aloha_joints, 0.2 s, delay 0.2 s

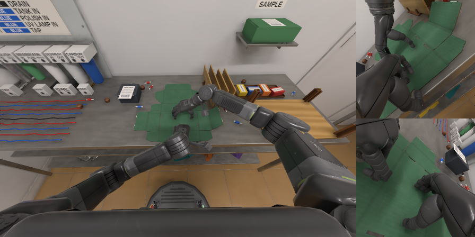R joints 63 28 -73 79 89 -58 -48, 504 -40 17, 7 0 -100, 5 100 1, 79, tips 15 1 124, 21 95 125, 4 95 125, -12 96 121, -27 97 106. L joints 28 10 -64 117 -7 -96 55, 364 -40 20, 8 -1 -100, -98 17 -8, 24, tips 16 -19 106, 16 -74 107, 6 -43 75, -10 -40 66, -22 -39 60. Torso joints 292. Base. Head -1 51. Camera 84 -1 574, 59 -1 -80, -2 -100 0
[0.492, 0.169, -1.112, 2.046, -0.115, -1.678, 0.960, 0.25, 0.016, -0.019, 0.106, 0.016, -0.074, 0.107, 0.006, -0.043, 0.075, -0.010, -0.040, 0.066, -0.022, -0.039, 0.060, 1.104, 0.483, -1.271, 1.378, 1.545, -1.005, -0.834, 0.82, 0.015, 0.001, 0.124, 0.021, 0.095, 0.125, 0.004, 0.095, 0.125, -0.012, 0.096, 0.121, -0.027, 0.097, 0.106, 0.292, 0.000, 0.000, 0.000, -0.017, 0.895]

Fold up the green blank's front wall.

[0.495, 0.167, -1.110, 2.042, -0.112, -1.675, 0.958, 0.25, 0.016, -0.019, 0.106, 0.016, -0.074, 0.107, 0.006, -0.043, 0.075, -0.010, -0.040, 0.067, -0.021, -0.039, 0.060, 1.080, 0.490, -1.266, 1.364, 1.558, -0.991, -0.868, 0.92, 0.016, -0.007, 0.123, 0.021, 0.096, 0.126, 0.004, 0.095, 0.125, -0.012, 0.096, 0.121, -0.027, 0.096, 0.106, 0.292, 0.000, 0.000, 0.000, -0.017, 0.895]
